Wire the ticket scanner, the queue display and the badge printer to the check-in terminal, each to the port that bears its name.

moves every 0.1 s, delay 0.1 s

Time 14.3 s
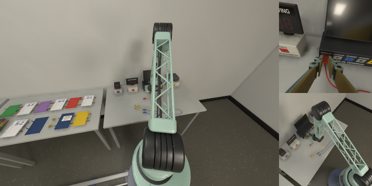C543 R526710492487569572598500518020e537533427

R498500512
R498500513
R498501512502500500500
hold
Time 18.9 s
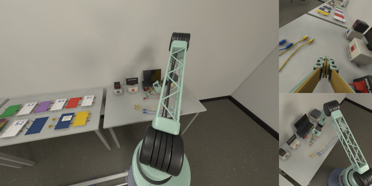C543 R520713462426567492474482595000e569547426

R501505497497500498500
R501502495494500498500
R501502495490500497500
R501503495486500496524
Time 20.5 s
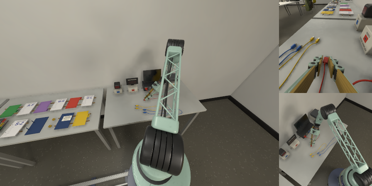C543 R523718457433567469470514594024e564557430

hold
hold
hold
R499500500501500500500
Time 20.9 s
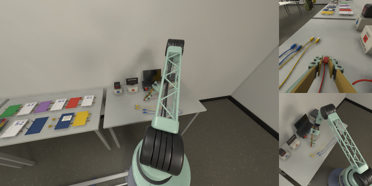C543 R523718458433567469470514594022e565557430

R500501499508500502500
R501501497513500504500
R502502497510500503500
R501504499504500501500
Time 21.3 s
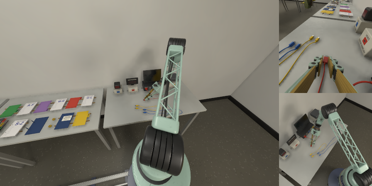C543 R523719457431568476470503595022e567554429

hold
R500502500
hold
hold
R500502500500500500490
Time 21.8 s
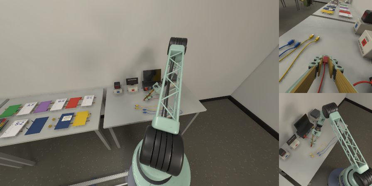C543 R523719457430568478470500595021e568554428

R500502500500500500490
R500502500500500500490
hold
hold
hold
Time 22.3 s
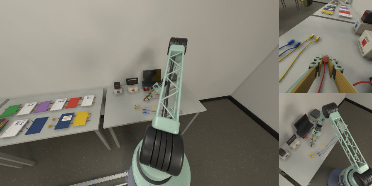C543 R523719457430568478470500595020e568554428

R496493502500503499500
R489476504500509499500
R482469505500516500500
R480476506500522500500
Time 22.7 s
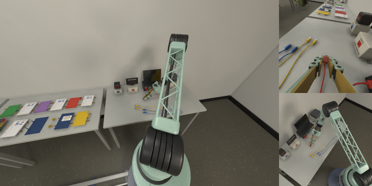C543 R520713458429569485479500598021e567549427

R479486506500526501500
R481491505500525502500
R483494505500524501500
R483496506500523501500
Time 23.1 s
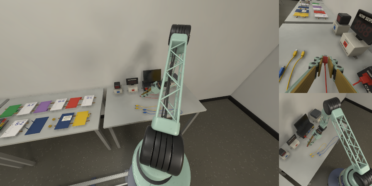C543 R511707460428568512517500599020e564535423

R482497505500521501500
R483498505500521500500
R483499505500521500500
R483499505501521500500
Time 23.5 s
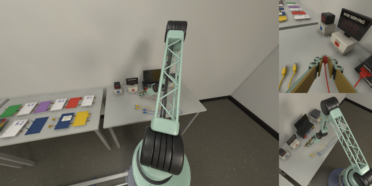C543 R503706463436568535548500588020e557531422

R483500507501521500500
R483501507500521500500
R482502507500522500500
R481503508500523500500
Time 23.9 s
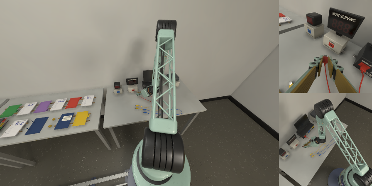C543 R496706465450568553573501568020e542530425

R480503509501524499500
R479504510501524499500
R480506510501523499500
R484508511501515498500
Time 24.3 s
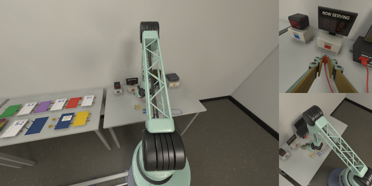C543 R488707469470568567592501540020e516532427

R487509511501507498500
R493506507500503500500
hold
hold
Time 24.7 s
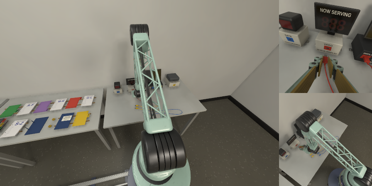C543 R484711472479569570596500530020e500535427

hold
hold
hold
hold
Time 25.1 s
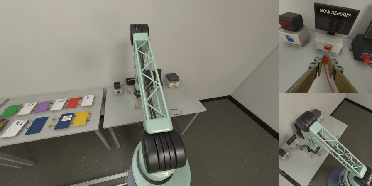C543 R484710472478568570595500530020e500535427

R497499506501504496500
R494498511501509492500
R491498513500512490500
R492497512500512490500
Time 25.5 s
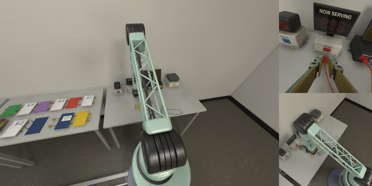C543 R482710475487569571597494523020e494534426

R494498512
R495499513501503497500
R497499512
R497499509500500500500
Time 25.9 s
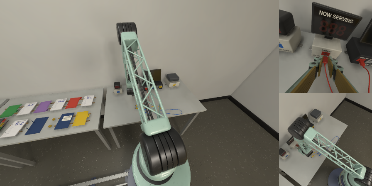C543 R480709481499569572598487514020e480533422

R499500507
R499500508
hold
hold
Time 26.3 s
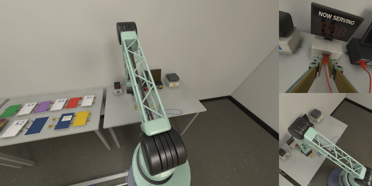C543 R480709483499570571598487514020e481532422

R498500508
R498500510
R498500512
R497500513
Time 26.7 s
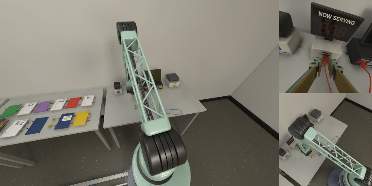C543 R480709483499571570598487514020e481531422

hold
hold
hold
R499500505
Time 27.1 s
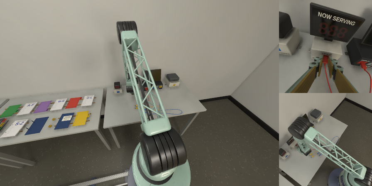C543 R479709484499571570598487514020e481531421

R500500501503499500513
R500500500
hold
hold
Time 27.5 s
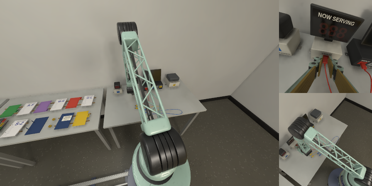C543 R479709484498569572598487514027e481532422

hold
hold
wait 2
R501491494
R502483487500502500500
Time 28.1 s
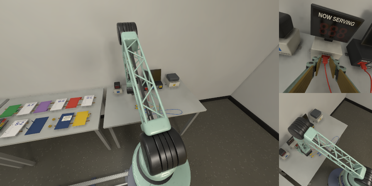C543 R479709484499569572598487515033e481532422

R504480477502508501500
R505485468503516502486
R506490463505524503500
R507493462507530503500
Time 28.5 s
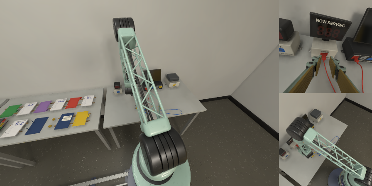C543 R481702474505568573599489503033e475526417

R507497464508532502500
R506498466507533502500
R505500467507533502500
R505502467507533502500
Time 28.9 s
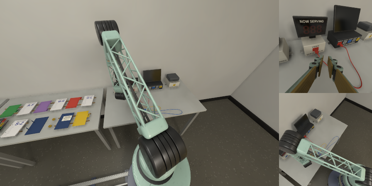C543 R484699459532562572592499460019e451529408

R505503467507533502500
R505503468506533503500
R504505469506533504500
R504506470506532504500
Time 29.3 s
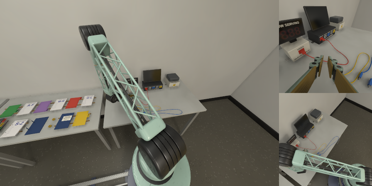C543 R486700445559558556563510423019e435533400

R504508472506532504500
R504510474506532504500
R503511479505528504500
R502512485504522503500
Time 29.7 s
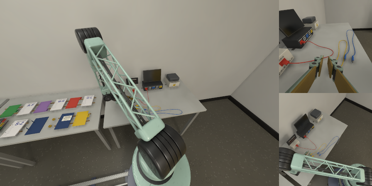C543 R488703432576557530521522405019e430536399

R502513491502515502500
R501513496501508501500
R501508498500503501500
hold
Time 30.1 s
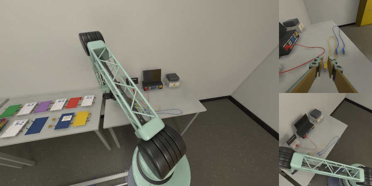C543 R489708428580559514498527404019e432542402

hold
hold
hold
hold
hold
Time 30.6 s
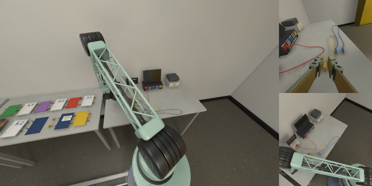C543 R489709428579559514497526404019e432542402

R501499503500491504500
R503497505499482509500
R503496503498479510500
R502498503496480509500
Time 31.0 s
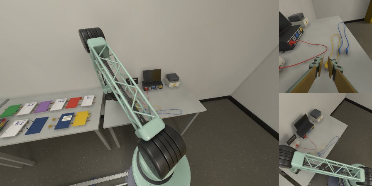C543 R490708429571565526512526404019e433537401

R502498504495481508500
R504497504494480508500
R503498505493478507500
R503498506492477507500
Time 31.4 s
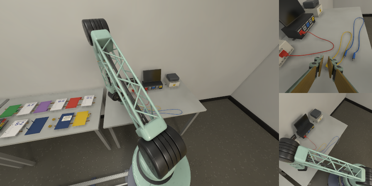C543 R491707431552575540538521410019e442527401

R503498506491476506500
R503498506490472504500
R502498507490469503500
R502498507490466501500
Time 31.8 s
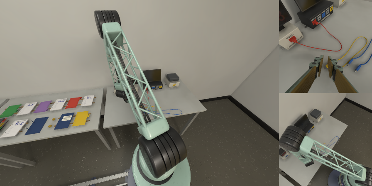C543 R492706433530584545570513430019e459519406

R501499507490462499500
R500499506491459497500
R500499505494457495500
R500499503498457494500
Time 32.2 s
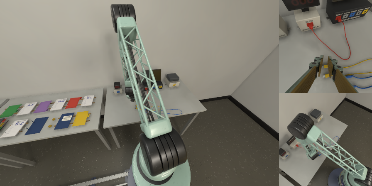C543 R492706435508590544598501479019e479513410

R500500501502457494500
R501501499505458495500
R501501497508458497500
R502502496510460499500
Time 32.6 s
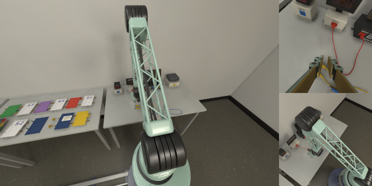C543 R492706434489588546590490542019e496514415

R504502495512462502500
R505502494512465505500
R506502495511469507500
R505503495510471508500
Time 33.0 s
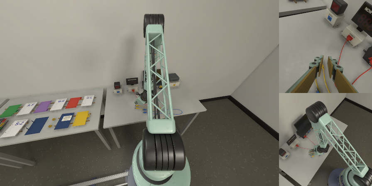C543 R493706431463581546556480580019e521523423

R505504496508473510500
R507503497506475511500
R508503497505476511500
R507503497505478511500
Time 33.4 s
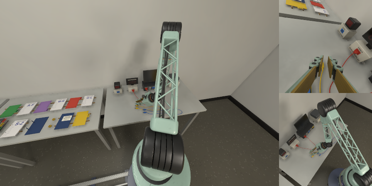C543 R495707429438570535524475594019e550532424

R506504498503480511500
R505504499501484509500
hold
R501501501501498501500
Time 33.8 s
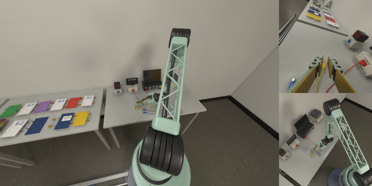C543 R497709427422560519503473596019e566540424

hold
R501500501500500500500
hold
hold
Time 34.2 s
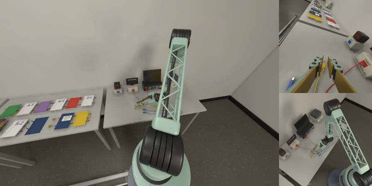C543 R497709427421559518502473596019e567541424

hold
R500507501
R500513501
R500516500
R500515499
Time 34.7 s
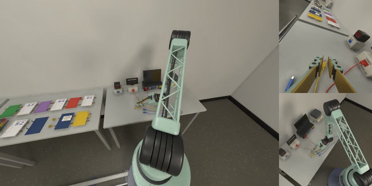C543 R497712428421559518502473596019e568544425

R501513500
R501510500501500499500
R500506501508500499500
R500504503514500499500
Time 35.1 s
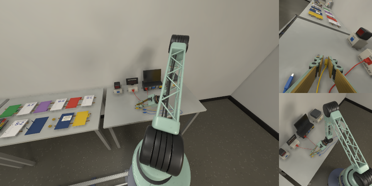C543 R497717427421559518502472596019e569550427

R500504504511500500500
R499504504
R500503503499500499500
R499502502497500499500
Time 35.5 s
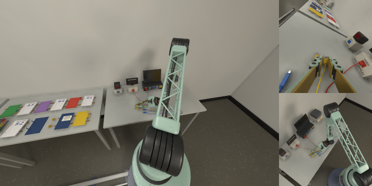C543 R497718429421555527502458591020e571555428

hold
hold
hold
R500500500500500500494
